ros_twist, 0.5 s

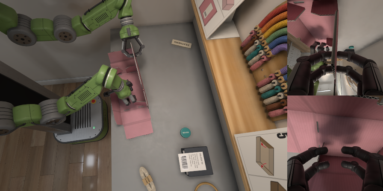R 544 -86 71, 26 3 -97, -21 98 -3, 27, tips 18 -22 130, 18 21 130, -18 21 131, -18 -21 130. L 595 69 185, 8 -77 -64, 100 5 6, 0, tips 19 9 130, 18 -5 130, -18 -5 130, -18 9 130. Base. Camera 595 -369 799, 3 35 -94, 99 -14 -2

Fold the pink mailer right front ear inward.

right_twist: {linear: {x: -0.147, y: -0.102, z: 0.034}, angular: {x: -0.23, y: 0.08, z: 1.13}}
right_gripper: {position: 0.022}
right_thumb: {thumb_x: 0.000, thumb_y: 0.003, thumb_z: 0.000}
right_index: {index_x: 0.000, index_y: 0.000, index_z: -0.001}
right_middle: {middle_x: 0.000, middle_y: 0.000, middle_z: -0.001}
right_ring: {ring_x: 0.000, ring_y: 0.003, ring_z: 0.000}
left_twist: {linear: {x: 0.000, y: 0.000, z: 0.000}, angular: {x: 0.00, y: 0.00, z: 0.00}}
left_gripper: {position: 0.000}
left_thumb: {thumb_x: 0.000, thumb_y: 0.000, thumb_z: 0.000}
left_index: {index_x: 0.000, index_y: 0.000, index_z: 0.000}
left_middle: {middle_x: 0.002, middle_y: 0.000, middle_z: -0.004}
left_ring: {ring_x: 0.000, ring_y: 0.000, ring_z: 0.000}
cmd_vel: {linear: {x: 0.000, y: 0.000}, angular: {z: 0.000}}
